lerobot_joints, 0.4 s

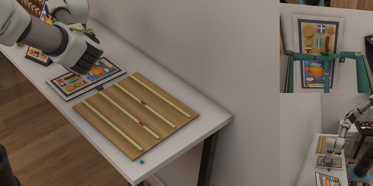R joints 45 -4 -85 73 48 -82 10, 446 190 0, -4 4 -100, 39 92 2, 0, tips 0 -5 168, 5 3 168, -4 3 168. Torso joints 532. Base. Camera -70 -912 925, 45 62 -65, 81 -59 0
{"j1.pos": 45.2, "j2.pos": -4.0, "j3.pos": -85.4, "j4.pos": 72.8, "j5.pos": 47.7, "j6.pos": -82.5, "j7.pos": 10.3, "grip.pos": 0, "thumb_x.pos": 0.0, "thumb_y.pos": -5.3, "thumb_z.pos": 168.2, "index_x.pos": 5.4, "index_y.pos": 2.6, "index_z.pos": 167.7, "middle_x.pos": -4.2, "middle_y.pos": 3.2, "middle_z.pos": 168.4, "t1.pos": 532.0, "forward.pos": 0.0, "left.pos": 0.0, "turn_left.pos": 0.0}

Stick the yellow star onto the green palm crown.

{"j1.pos": 45.0, "j2.pos": -3.7, "j3.pos": -84.6, "j4.pos": 75.2, "j5.pos": 46.5, "j6.pos": -84.5, "j7.pos": 14.7, "grip.pos": 9, "thumb_x.pos": 0.0, "thumb_y.pos": -14.9, "thumb_z.pos": 167.2, "index_x.pos": 12.8, "index_y.pos": 7.8, "index_z.pos": 167.4, "middle_x.pos": -13.3, "middle_y.pos": 7.4, "middle_z.pos": 167.5, "t1.pos": 532.0, "forward.pos": 0.0, "left.pos": -0.1, "turn_left.pos": 0.0}
